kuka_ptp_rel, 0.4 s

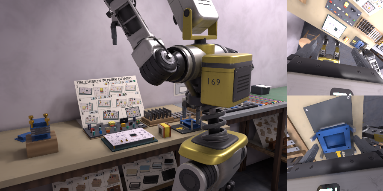R joints 17 81 -46 122 -113 72 -31, 298 -349 53, 0 0 -100, -95 31 0, 110. L joints 142 1 -120 59 -33 98 -132, 441 10 492, 0 0 -100, 0 -100 0, 110. Torso joints 461. Base. Camera -434 782 489, 68 -70 -22, -72 -70 -2

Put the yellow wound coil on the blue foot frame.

R: PTP_REL {A1 9.76, A2 -4.93, A3 6.14, A4 7.95, A5 6.48, A6 17.36, A7 7.55}
L: PTP_REL {A1 -0.17, A2 -0.17, A3 -0.03, A4 -0.38, A5 -0.02, A6 0.14, A7 -0.13}
